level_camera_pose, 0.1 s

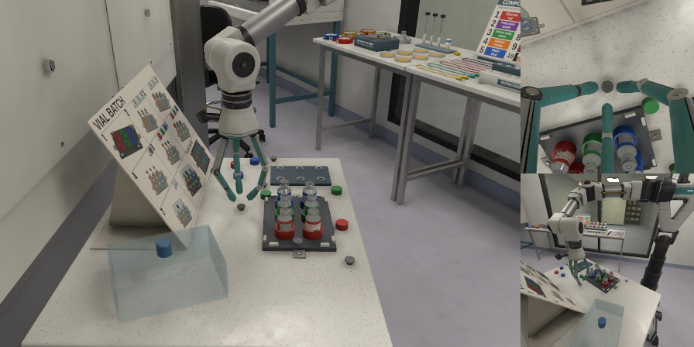R -49 494 893, 0 100 0, 76 0 65, 28, tips 0 -20 199, 17 10 200, -17 10 200. Base. Camera 536, -1 45 90, 100 1 0
R488623473500600500576500565028t500500500i500500500m500500500 B500500500

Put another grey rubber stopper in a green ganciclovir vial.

R488625473500600500576500565027
